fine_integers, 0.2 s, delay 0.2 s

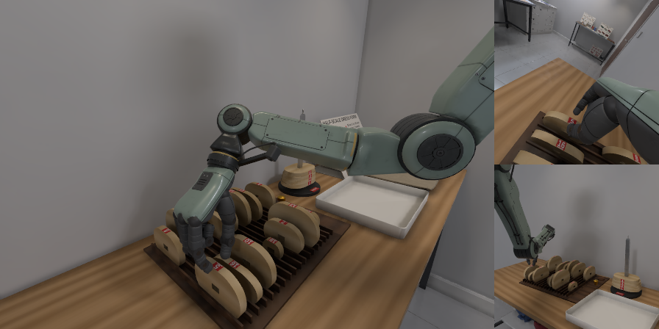R 542 310 121, -17 2 -98, 12 99 0, 11, tips 20 35 148, 21 78 150, 8 52 90, -13 49 80. Camera 285 552 416, 57 -76 -31, -81 -59 -2
54231,30984,12129,-1708,-29628,-172,1089,1967,3505,14822,2075,7776,15000,783,5231,8989,-1344,4868,8006

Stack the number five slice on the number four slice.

54243,30994,10661,-1714,-29638,-176,1106,1980,3515,14842,2059,7803,15004,777,5229,9019,-1340,4871,7930
